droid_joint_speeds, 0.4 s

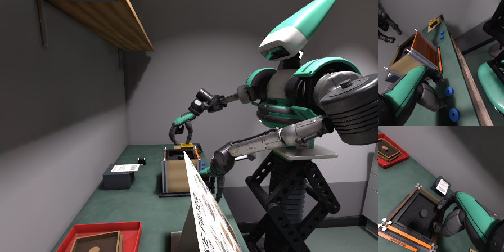R joints 65 41 -70 123 38 -92 71, 442 -72 199, 0 -2 -100, 100 1 0, 35, tips 15 22 124, 23 72 125, 6 72 125, -10 40 66, -21 39 59. L joints 89 65 -121 122 86 -28 -25, 333 131 54, 0 0 -100, -26 96 0, 37, tips 15 -21 124, 24 -73 125, 6 -73 125, -10 -40 66, -21 -39 60. Torso joints 366. Base. Camera 479 788 450, -8 -98 -21, -100 8 0

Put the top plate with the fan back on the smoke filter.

[-0.18, 0.83, 0.23, 0.29, 0.27, 0.42, -0.29, 0.63, 0.000, 0.000, 0.000, 0.000, 0.000, 0.000, 0.000, 0.000, 0.000, 0.000, 0.000, 0.000, 0.000, 0.000, 0.000, 0.00, 0.01, 0.00, -0.01, 0.03, 0.00, -0.03, 0.61, 0.000, 0.000, 0.000, 0.000, 0.000, 0.000, 0.000, 0.000, 0.000, 0.000, 0.000, 0.000, 0.000, 0.000, 0.000, 0.000, 0.000, 0.000, 0.000]
